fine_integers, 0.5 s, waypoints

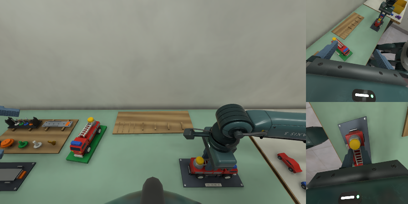R 307 -183 85, 1 0 -100, 100 0 1, 24. L 290 335 278, 38 -73 -57, -90 -42 -6, 110. Base. Head 0 40. Camera 114 0 509, 77 0 -64, 0 -100 0
30667,-18315,8504,22203,22108,22,2446,28970,33492,27820,20372,-13390,11215,11000,0,0,0,-16,6969

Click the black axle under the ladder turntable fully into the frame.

30661,-18315,7501,22222,22104,31,0,28971,33494,27810,20372,-13390,11215,11000,14,4,1,6,6968
